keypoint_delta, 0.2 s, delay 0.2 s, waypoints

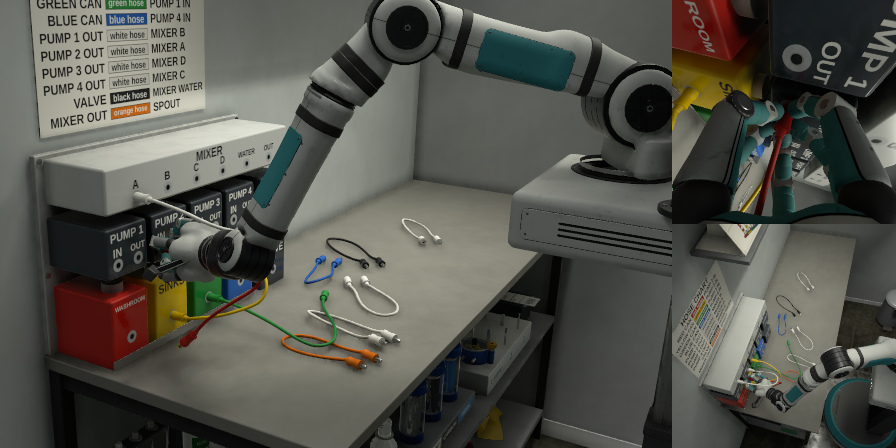R -275 453 1306, -61 24 75, 44 -69 58, 9, tips 0 -14 143, 17 -3 145, 4 12 142, -8 9 142, -11 -5 143. Base. Camera 641, 1 29 96, 100 -3 0

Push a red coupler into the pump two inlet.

R491498504502497502498503497t500519487i469508476m487476479r516479479l526510478 B500501500
